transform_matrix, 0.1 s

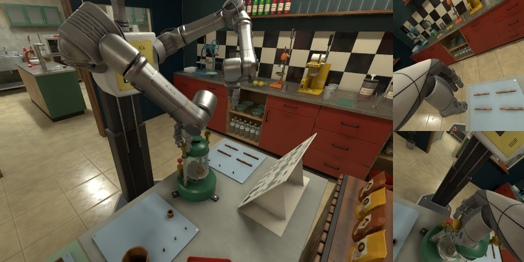R 525 -75 284, 1 2 -100, -98 22 -1, 31, tips 15 27 134, 26 74 135, 6 74 136, -11 44 72. L 523 292 353, 0 0 -100, 42 -91 0, 33, tips 14 -26 134, 25 -75 136, 7 -75 135, -11 -44 72. Base. Camera 980 -506 700, -59 65 -48, 74 67 0
right matrix: -0.221 -0.975 0.014 0.525 -0.975 0.221 0.018 -0.075 -0.020 -0.010 -1.000 0.284; gripper: 0.031; thumb: 0.015 0.027 0.134; index: 0.026 0.074 0.135; middle: 0.006 0.074 0.136; ring: -0.011 0.044 0.072
left matrix: 0.906 0.422 -0.001 0.523 0.422 -0.906 0.005 0.292 0.001 -0.005 -1.000 0.353; gripper: 0.033; thumb: 0.014 -0.026 0.134; index: 0.025 -0.075 0.136; middle: 0.007 -0.075 0.135; ring: -0.011 -0.044 0.072
base: 0.000 0.000 0.000

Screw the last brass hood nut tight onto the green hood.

right matrix: 0.229 -0.973 0.005 0.524 -0.973 -0.229 0.003 -0.073 -0.002 -0.005 -1.000 0.284; ring: -0.011 0.044 0.071
left matrix: 0.906 0.422 -0.001 0.523 0.422 -0.906 0.004 0.292 0.001 -0.004 -1.000 0.353; thumb: 0.014 -0.025 0.134; index: 0.025 -0.076 0.136; middle: 0.007 -0.074 0.135
